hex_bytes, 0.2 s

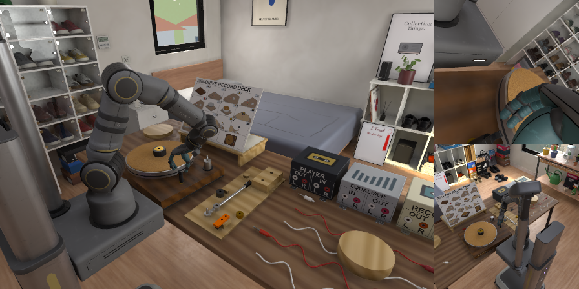R -149 517 847, -3 100 4, -94 -4 34, 37, tips 13 16 104, 18 65 105, 3 65 105. Base. Camera 1417, -1 44 90, 100 2 0

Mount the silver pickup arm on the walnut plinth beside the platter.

7A576E75F8018039B58778008008007FF7F2801800800800800800800
